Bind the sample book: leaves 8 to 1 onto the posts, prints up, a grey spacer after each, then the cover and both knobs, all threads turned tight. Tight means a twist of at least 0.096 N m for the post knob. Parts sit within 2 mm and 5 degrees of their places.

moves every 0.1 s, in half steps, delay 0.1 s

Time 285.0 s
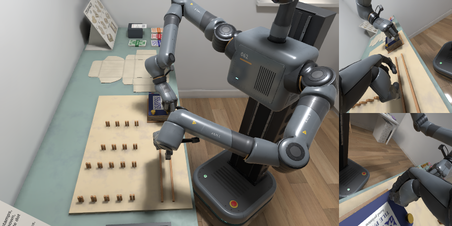C541 R505689467501600501554500416004t522537623i524552622m506563624r486543556e515597556 L501688402501600500527500404012t517474607i526433609m506456574r487460567e591644362

Rt499498500i500503500m500502500
R491498494499496504500t498494500i501508501m500505500r500500501
Rt496489500i501515502m500507500r500499505
Rt495488500i501516502m500504500
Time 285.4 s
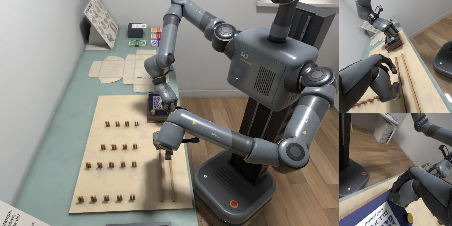C541 R504689466501600501555500417014t521532623i525558622m506567624r486543557e514597556 L501688402501600500527500404012t517474607i526433609m506456574r487460567e591644362

R498502500500498500500t495491501i501512502m500501501r500499505
Rt498498501i500503501m500499500r500499505
R502500500r500499505
R502498500t501500500i500501500m500503500
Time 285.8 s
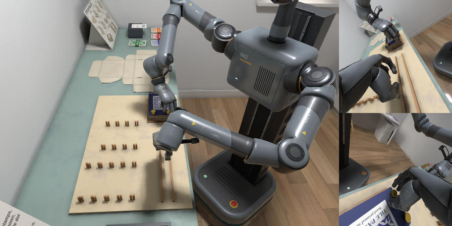C541 R503689466500600501556500417031t516522624i526571625m506569625r487541564e514597556 L501688402501600500527500404012t517474607i526433609m506456574r487460567e591644362

R500490500t500496500i500505500m500506500
R500478500r500500501
R500450500
R499424504
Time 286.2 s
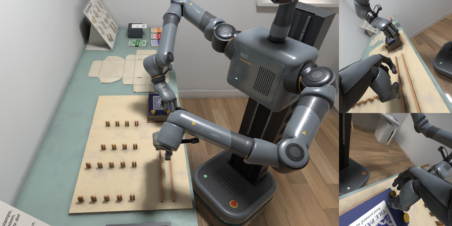C541 R503686466500600501556500417038t516520624i526575625m506575624r487540566e516596557 L501688402501600500527500404012t517474607i526433609m506456574r487460567e591644362

R492418521
R483428542
R471444562e553494533
R465456579
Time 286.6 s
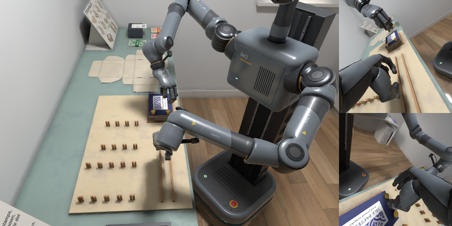C541 R500668475500600500556500417039t516519624i526575625m506575624r487540567e527592564 L501688402501600500527500404012t517474607i526433609m506456574r487460567e591644362

R462462585
R464464581
R474474559
R484486536
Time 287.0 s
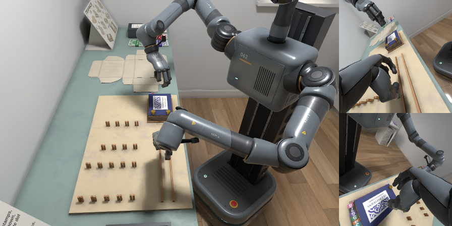C541 R493660490500600500556500417039t516519624i526575625m506575624r487540567e537592569 L501688402501600500527500404012t517474607i526433609m506456574r487460567e591644362

R491494517
hold
hold
hold
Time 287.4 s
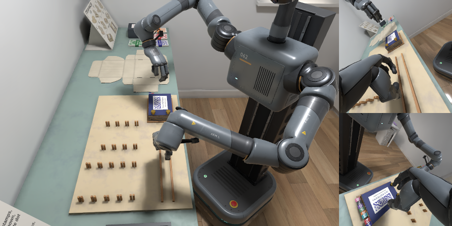C541 R492659493500600500556500417039t516519624i526575625m506575624r487540567e537592569 L501688402501600500527500404012t517474607i526433609m506456574r487460567e591644362

hold
hold
hold
hold
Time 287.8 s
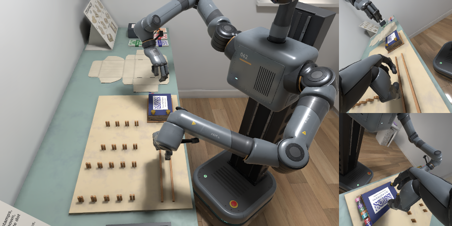C541 R492659493501600501556500417039t516519624i526575625m506575624r487540567e537592569 L501688402501600500527500404012t517474607i526433609m506456574r487460567e591644362

hold
hold
hold
hold
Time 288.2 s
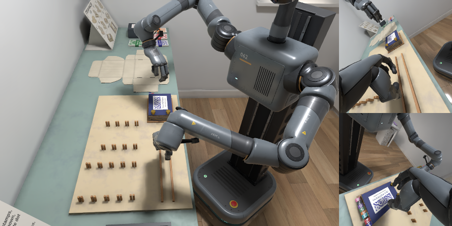C541 R492659493501600501556500417039t516519624i526575625m506575624r487540567e537592569 L501688402501600500527500404012t517474607i526433609m506456574r487460567e591644362

done
